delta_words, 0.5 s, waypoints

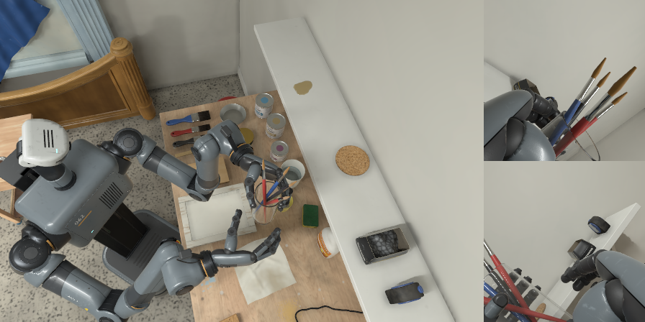R 46 787 222, 47 0 88, 88 -1 -47, 91, tips 17 -6 124, 28 100 125, 6 102 125, -17 99 121. L 70 721 256, 0 0 -100, -100 -1 0, 49, tips 17 -13 123, 26 -78 124, 6 -78 124, -16 -80 121. Camera 2240, 1 89 45, 100 -1 0

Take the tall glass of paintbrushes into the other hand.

R right 28 up 1 away 54 tipaway 0 close 2t500500500i500499500m500498500r500499500 L left 1 up 1 tipaway 0 close 15t503470495i499518497m500510498r500505499
